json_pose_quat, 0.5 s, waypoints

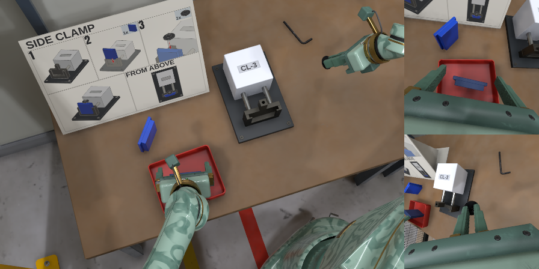R 465 -256 176, 50 29 -82, 3 -95 -31, 12. L 517 190 102, 50 -36 -79, -57 -82 1, 104. Base. Camera 271 345 1273, 23 -20 -95, -67 -74 0
{"right": {"position": [0.465, -0.256, 0.176], "rotation": [0.157, -0.954, 0.025, -0.256], "gripper": 0.012}, "left": {"position": [0.517, 0.190, 0.102], "rotation": [0.102, 0.903, -0.281, 0.308], "gripper": 0.104}, "base": [0.000, 0.000, 0.000]}

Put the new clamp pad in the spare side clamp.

{"right": {"position": [0.465, -0.255, 0.176], "gripper": 0.000}, "left": {"position": [0.617, 0.188, 0.119], "rotation": [-0.003, 0.967, 0.085, 0.240]}}
